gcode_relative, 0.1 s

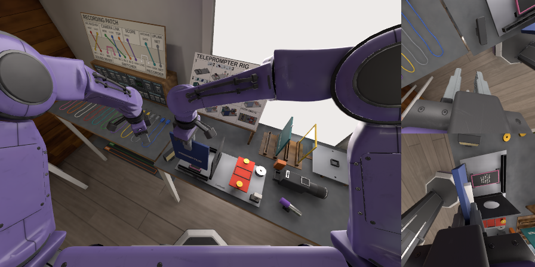R 435 42 1073, 0 0 -100, 90 -43 0, 12. L 520 248 1002, -1 1 -100, -91 -43 0, 29. Base. Head 0 52. Camera 126 -1 1529, 62 0 -78, 0 -100 0

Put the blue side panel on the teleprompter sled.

T1 G91 G1 X-0.7 Y0.0 Z-14.5 A0.0 B0.0 C0.0 S0.0
